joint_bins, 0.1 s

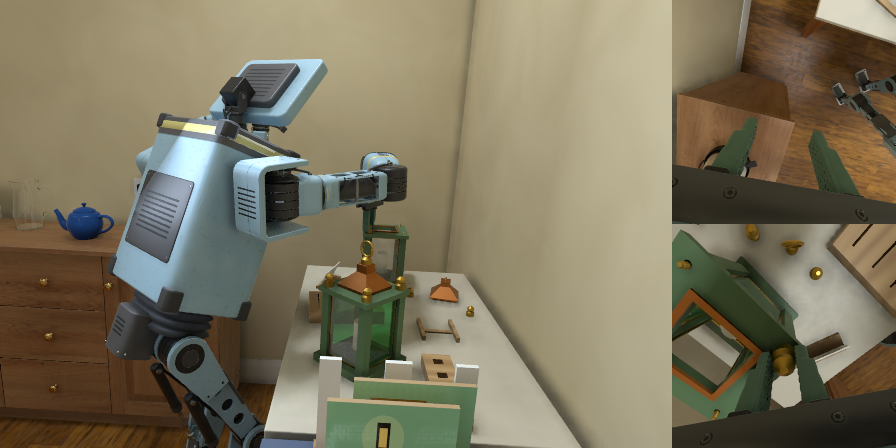R joints 115 15 -91 71 93 -90 133, 579 -75 219, 1 0 -100, -98 -21 -1, 24. L joints 137 62 -90 93 -76 111 -11, 469 401 390, 0 0 -100, -70 -72 0, 55. Torso joints 447. Base. Camera -669 -1147 622, 69 68 -24, 71 -70 5

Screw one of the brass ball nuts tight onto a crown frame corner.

128 128 128 128 128 128 127 84 128 128 128 128 128 128 128 128 128 128 128 128
